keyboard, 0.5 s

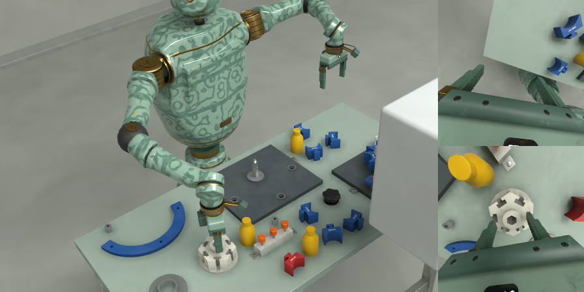R -107 1179 1131, 0 100 0, 18 0 -98, 64. L 350 1095 1861, -1 100 -1, -73 -1 -68, 110. Base. Camera 1244, -5 59 80, 100 8 0

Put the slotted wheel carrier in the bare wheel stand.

R> a1 f18 s1
